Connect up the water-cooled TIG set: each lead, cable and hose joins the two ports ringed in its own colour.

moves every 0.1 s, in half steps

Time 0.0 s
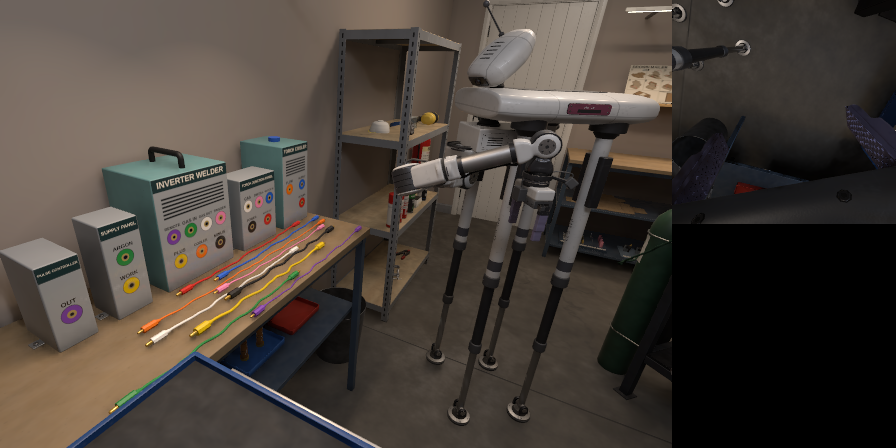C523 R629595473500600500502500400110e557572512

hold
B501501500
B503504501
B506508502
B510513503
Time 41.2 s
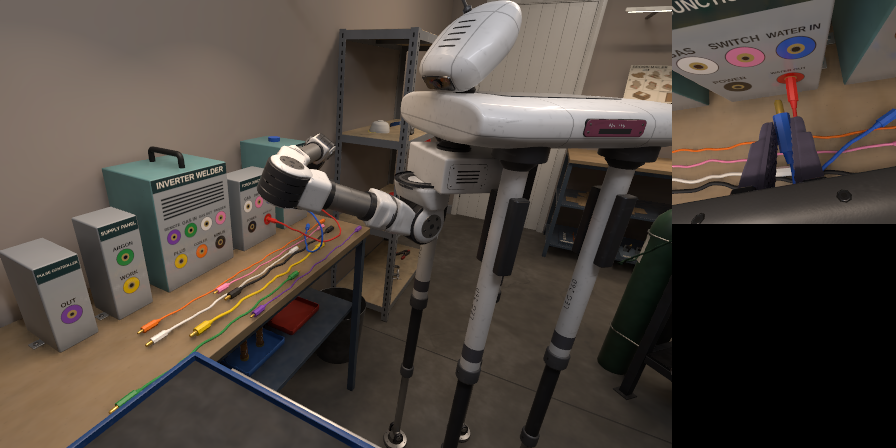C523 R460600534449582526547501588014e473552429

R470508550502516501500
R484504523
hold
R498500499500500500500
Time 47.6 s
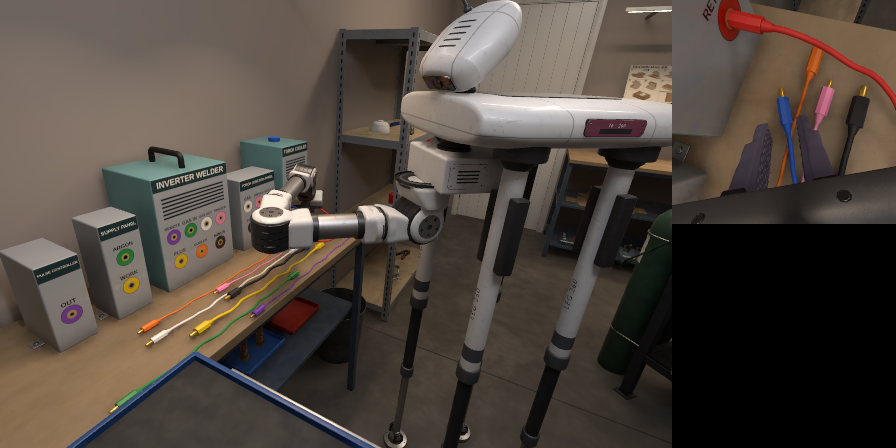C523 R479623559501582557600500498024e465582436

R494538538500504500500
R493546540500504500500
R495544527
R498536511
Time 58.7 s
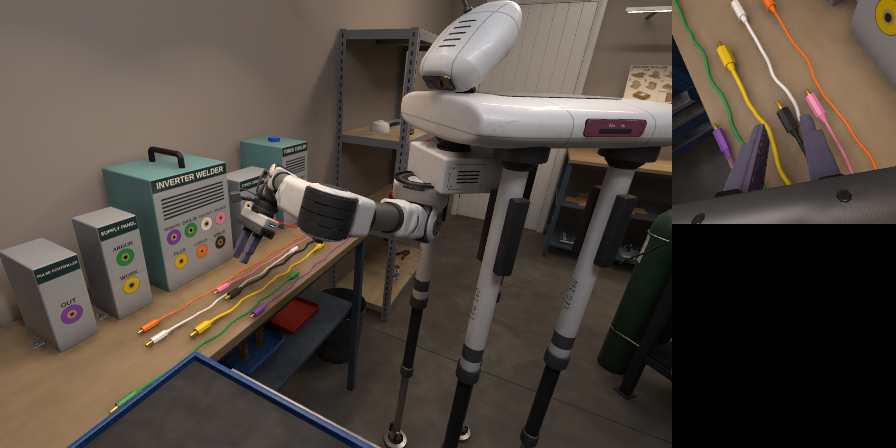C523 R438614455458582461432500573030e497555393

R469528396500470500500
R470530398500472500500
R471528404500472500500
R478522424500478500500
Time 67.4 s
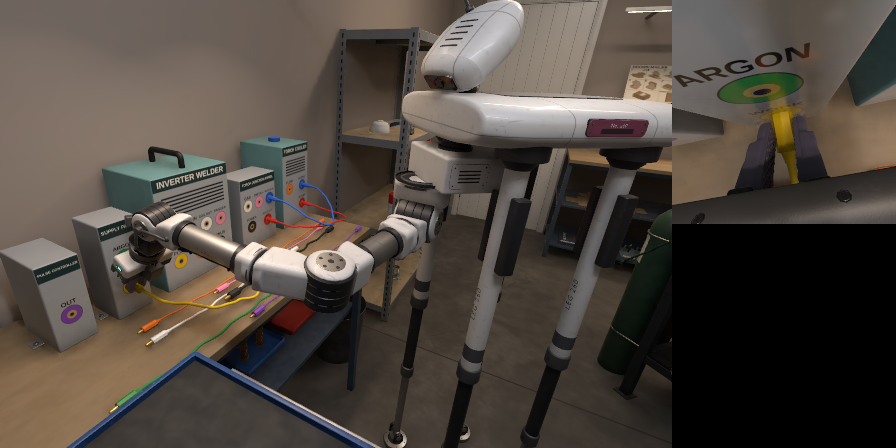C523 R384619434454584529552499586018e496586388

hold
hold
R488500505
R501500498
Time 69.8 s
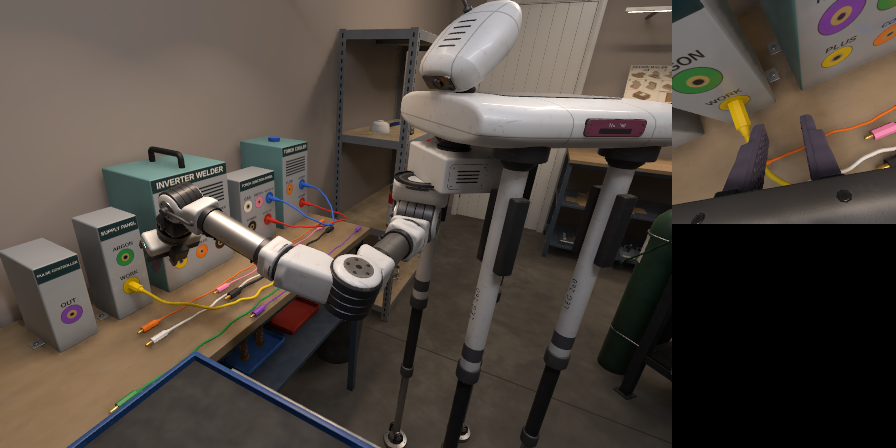C523 R400608438457582538567501574031e507584381

R584480543501540498500
R580492545501538498500
R576504548501540498500
R573520550501540498500
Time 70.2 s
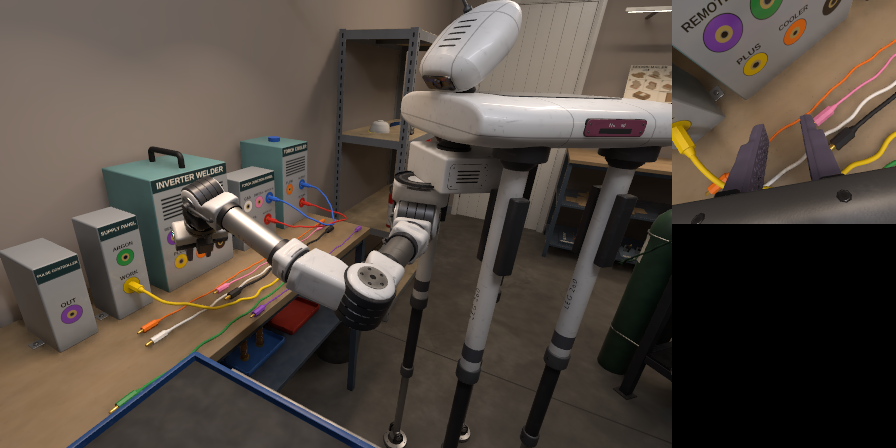C523 R419606449472582550587500549031e512586378

R567532551500540500500
R563546554500538500500
R560554556501538498500
R560552556501538498500
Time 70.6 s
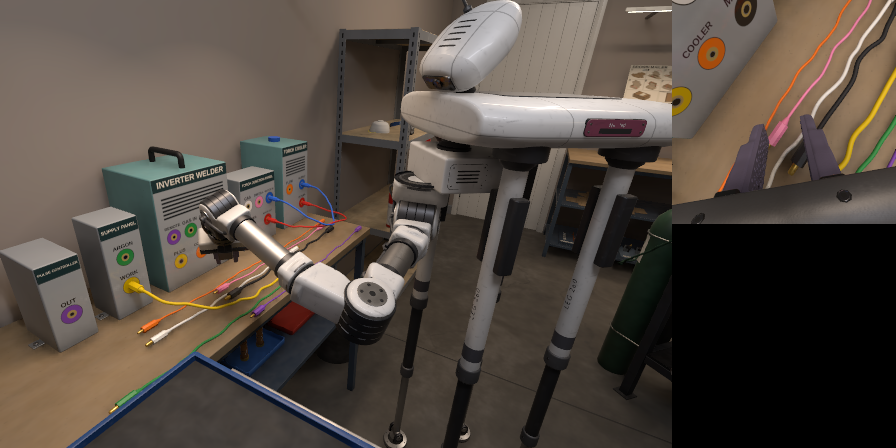C523 R433616461487582556598500522031e513594378

R561546555500538500500
R565536555500538500500
R570526555500538500500
R574514556500538500500
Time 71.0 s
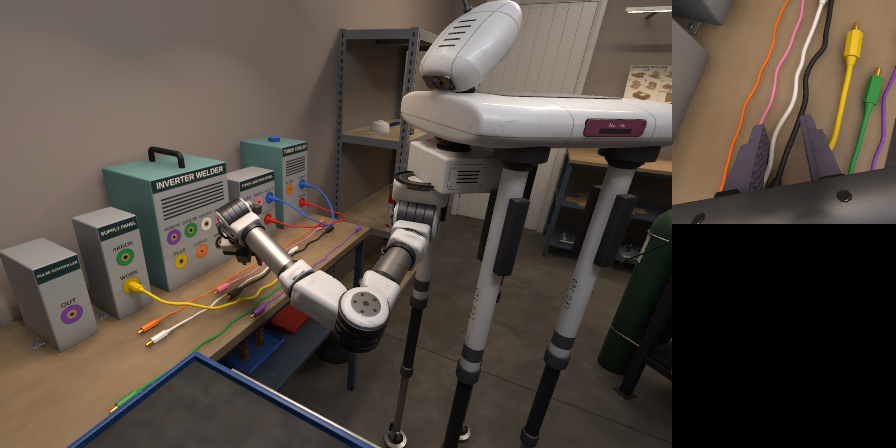C523 R445623471501582557600500498031e512600380

R577504555501538498500
R579496554501538498500
R579494551500538500500
R562494541500530500500
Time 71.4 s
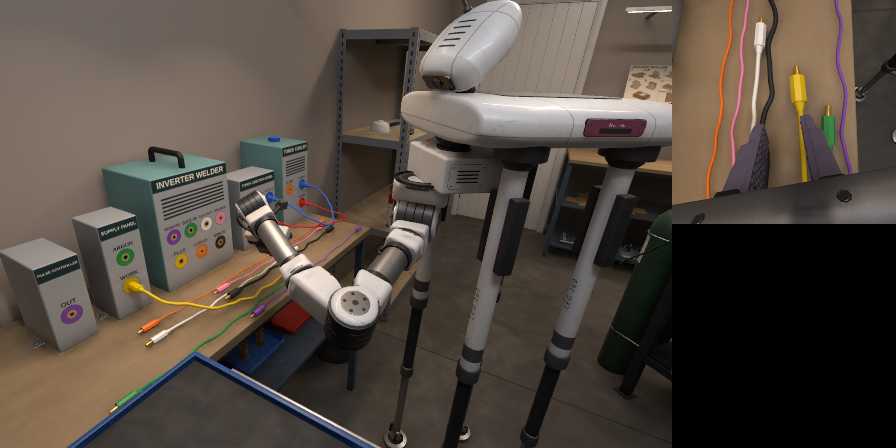C523 R464623484518582554594500467031e508601383

R544496528500520500500
R521498515501510498500
hold
R500500500
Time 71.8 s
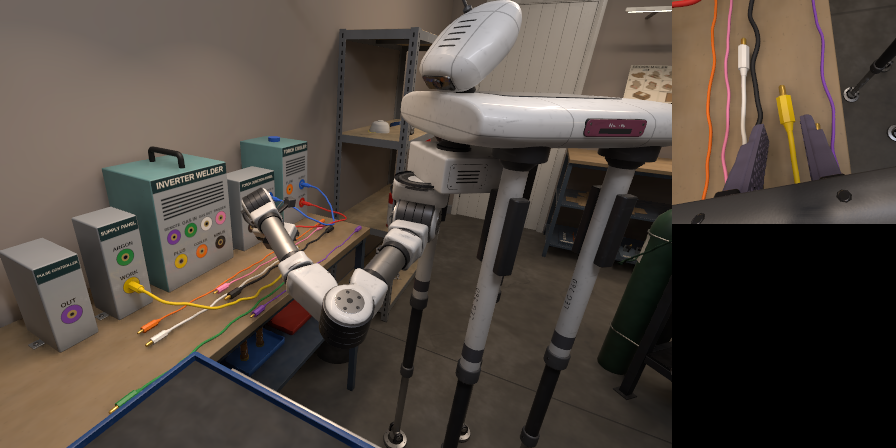C523 R468622486523582553592500461031e505601384

R500500500500500500500
hold
R502510508
R508522518
R513534529500502500500e489522514
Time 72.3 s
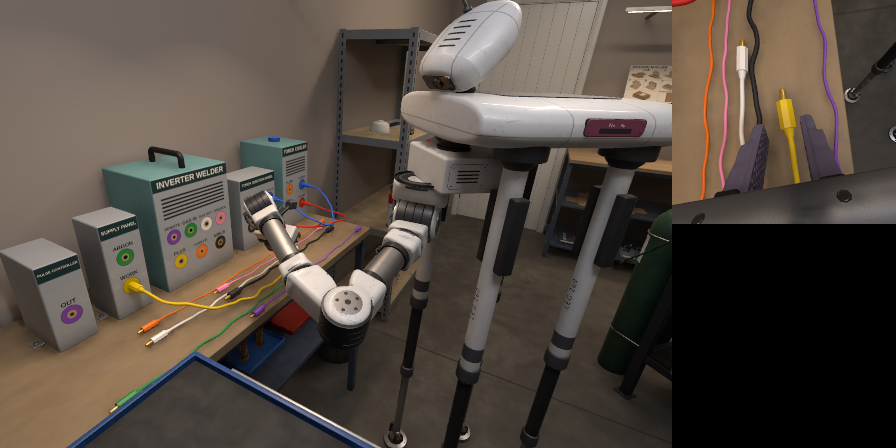C523 R469625489523582553592500461031e505602385

R515542534e487526518
R511544528500502500500
R507540516
R503532507
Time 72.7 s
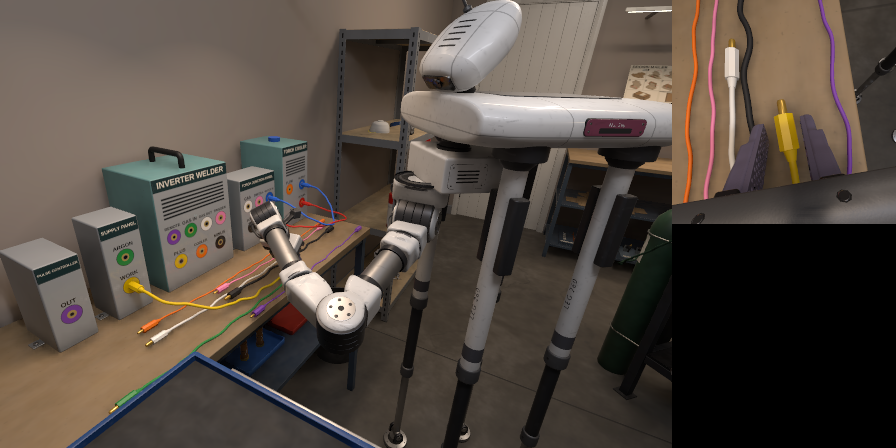C523 R471634494524582552591500459031e503607387

R502524501
R500512500
hold
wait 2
R498500499500500500469
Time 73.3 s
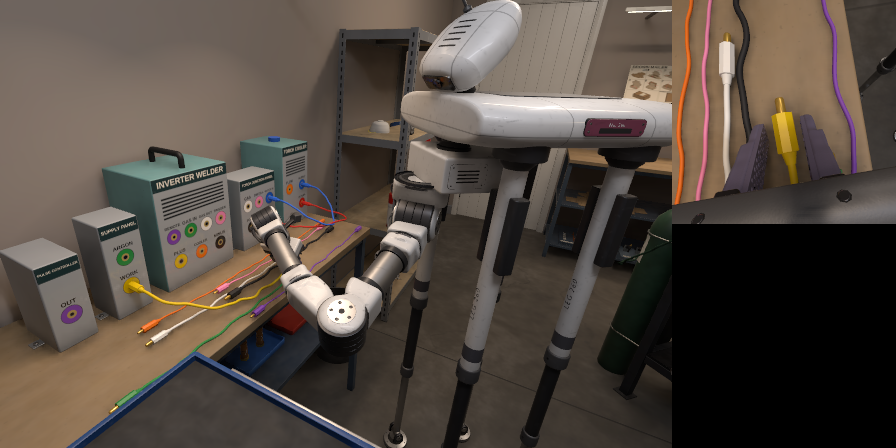C523 R471636494523582553591500460031e504609387

hold
R500500500
hold
hold
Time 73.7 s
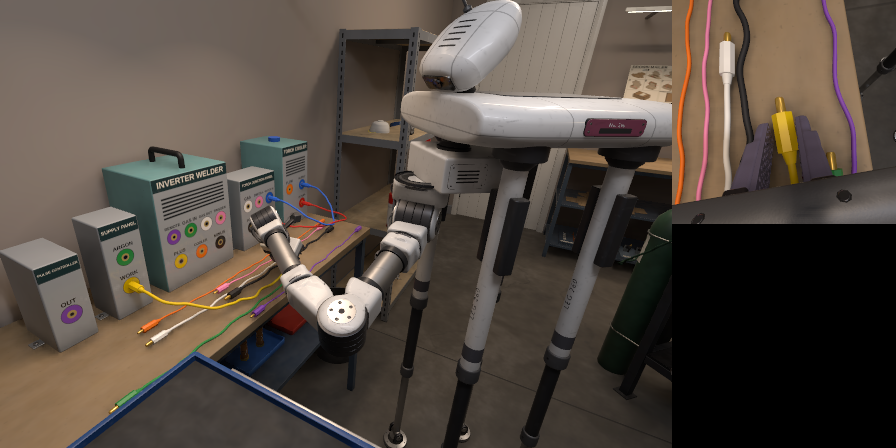C523 R471636494523582553591500459019e504609387

hold
hold
hold
R501484498
R499464495500498500500
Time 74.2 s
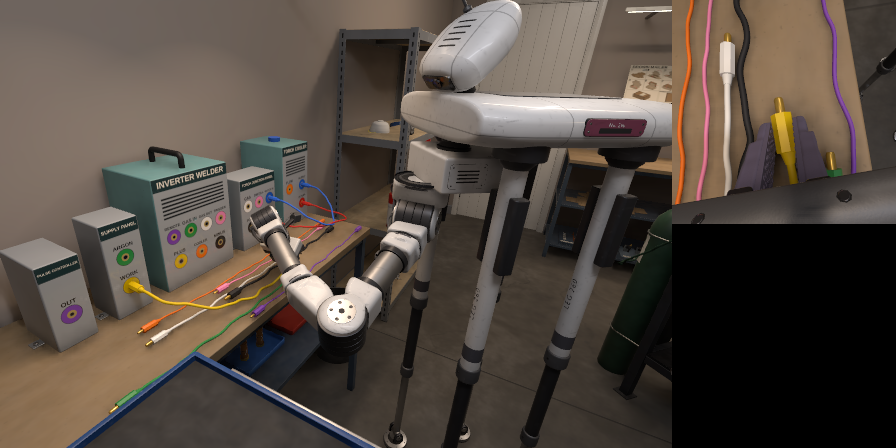C523 R471635494523582553591500460018e504608387

R487450478500486500500
R476444462500474500500
R468446448500466500500
R465450445500464500500
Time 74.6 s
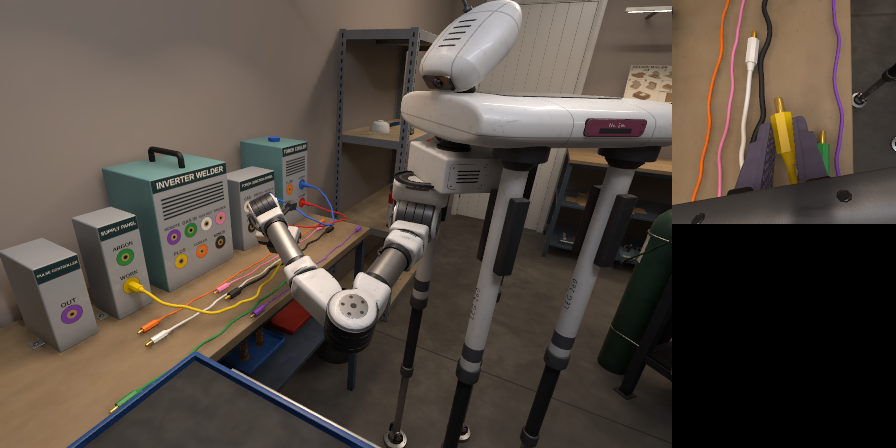C523 R467624487514582556597500475018e509602382

R464452444500462500500
R466452443500462500500
R466454443500464500500
R465456442500464500500
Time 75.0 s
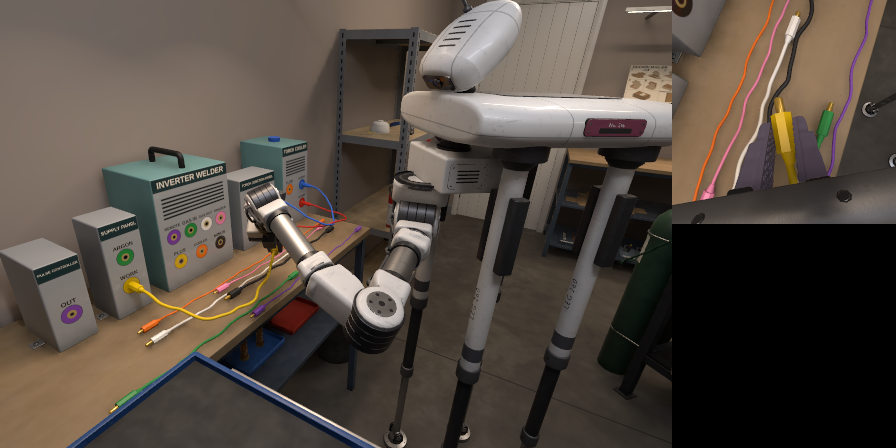C523 R459614474499582558600500503018e518597377

R463460441500462500500
R462468443500462500500
R454486452497462501500
R443504464497464501500
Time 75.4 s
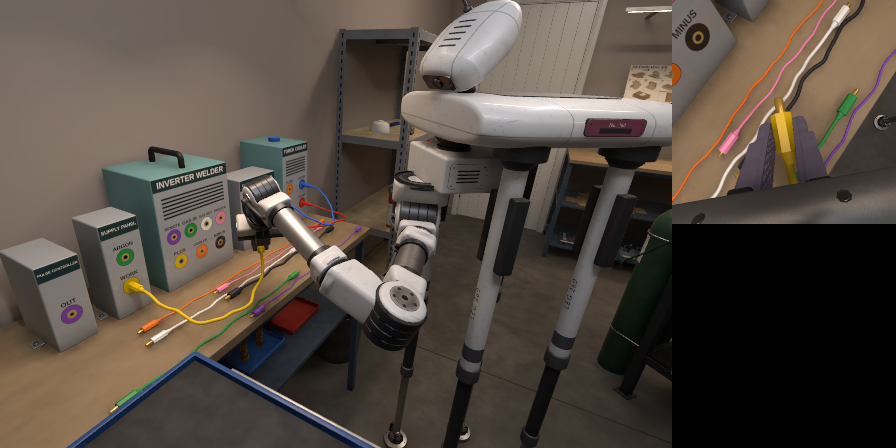C523 R451607463483582555595500530018e525592373

R432516478500464500500
R427522489500462500500e476498509
R423524496499462502500e467494513
R423524501499462502500
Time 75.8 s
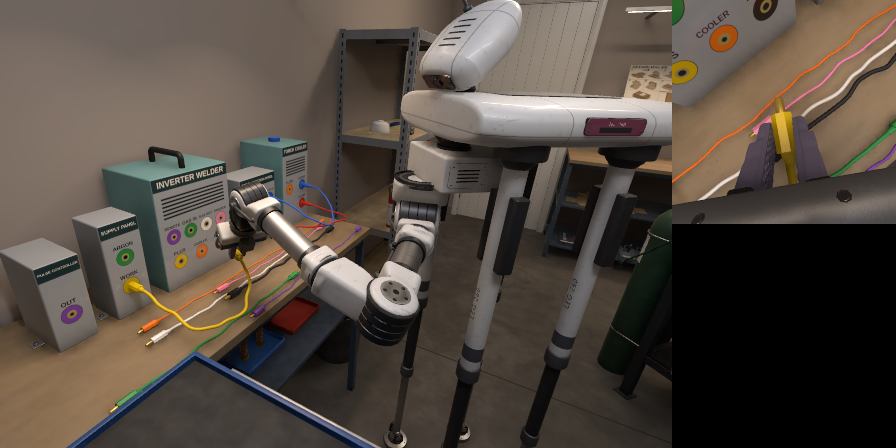C523 R438611459471582549585500552018e520590375

R422524502500462500500
R422524502500462500500
R423526501499462502500
R425524502499464502500
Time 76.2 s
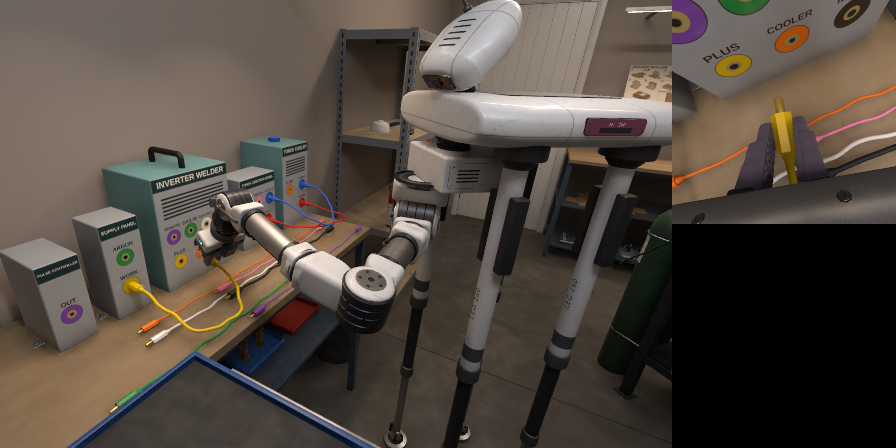C523 R419617460457582537565500576018e511587379

R437518500500470500500
R453514500500478500500
R475508499499488502500
hold
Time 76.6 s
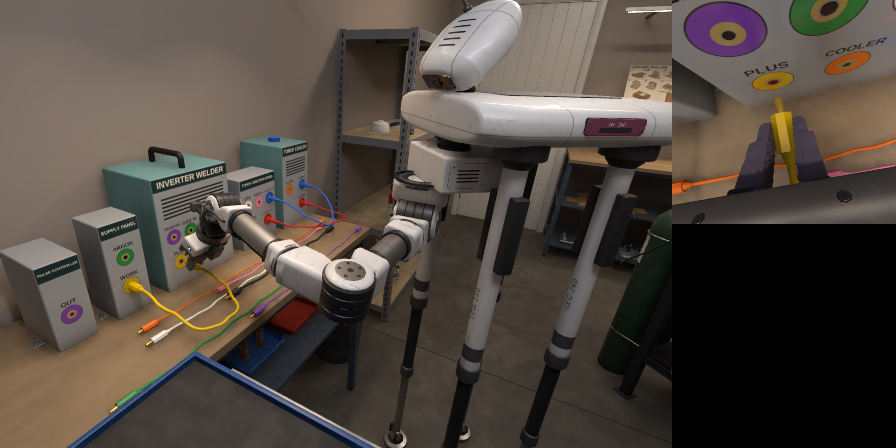C523 R408620460451582530552500586018e505586382

hold
hold
hold
R491500507
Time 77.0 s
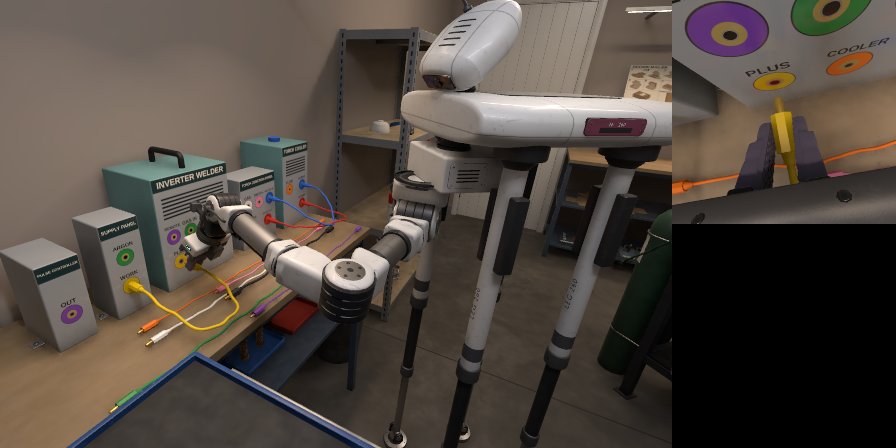C523 R408620460450582530551500586018e505586382

R482498510
R481498512
R485500510
R487500506500498500500
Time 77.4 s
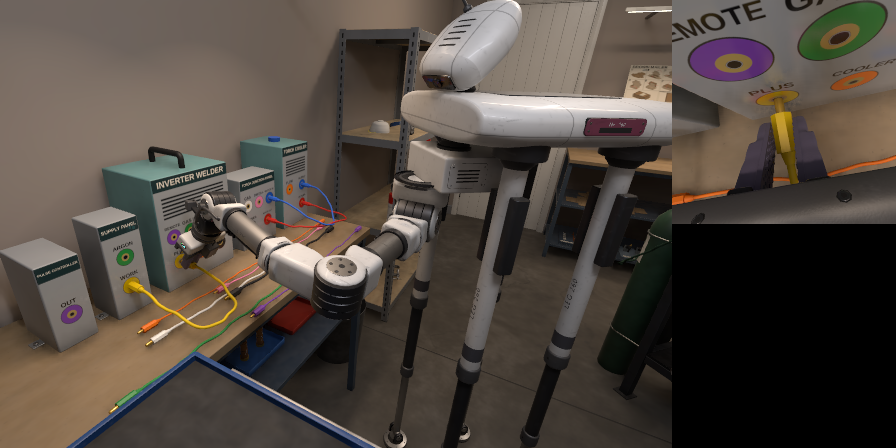C523 R405620462451582530551500586018e501586384

R489500507
hold
hold
hold
R491500504
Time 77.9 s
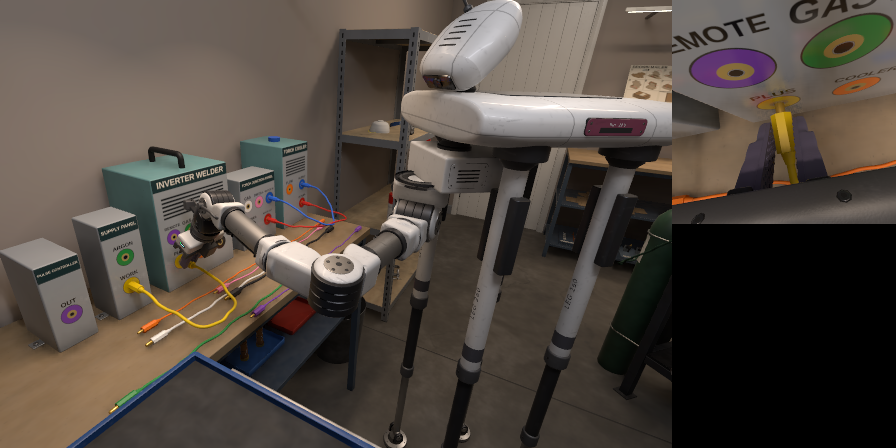C523 R404620463451582529551500586018e500585385

R486500508
R483500509
R483500509
R479500511
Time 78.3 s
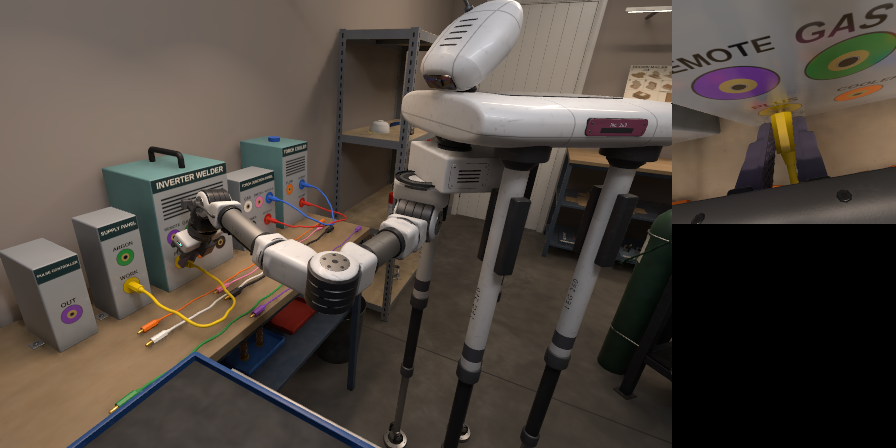C523 R402620464452583529551500586018e498585387

R476500513
R477500512
R473500514
hold
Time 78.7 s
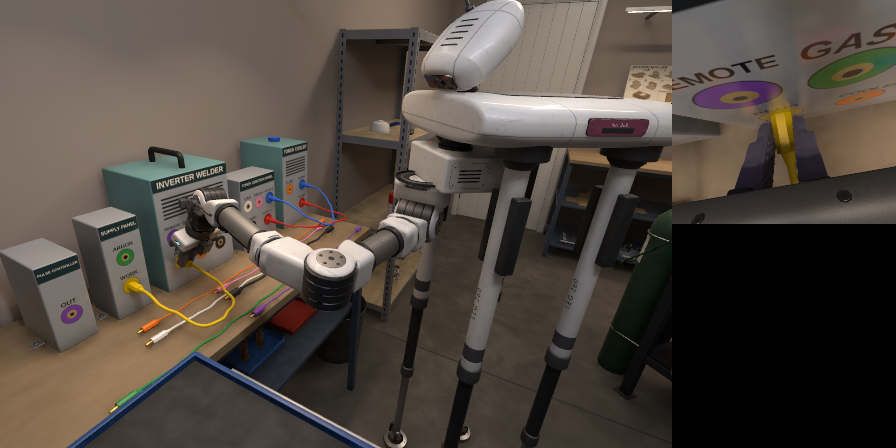C523 R401620464453584528551500586018e496584388

hold
R488500505
R501500498504500509500
R504500498
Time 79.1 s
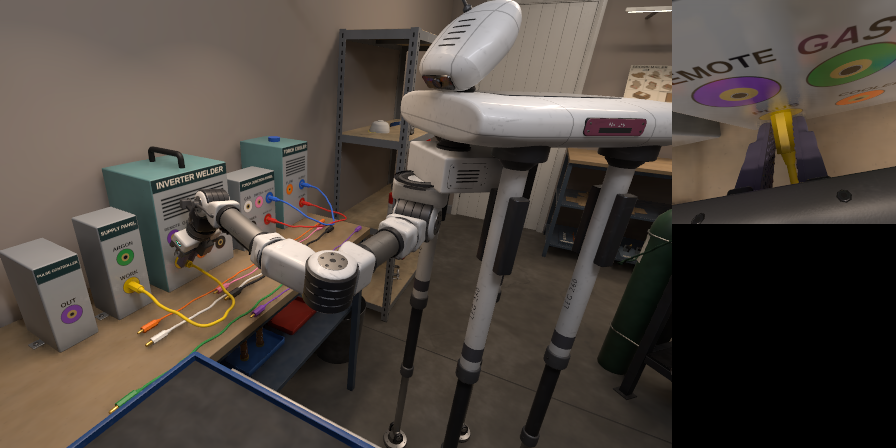C523 R401620464452583529551500586018e498585387

hold
hold
R502500501500500500510
hold
hold
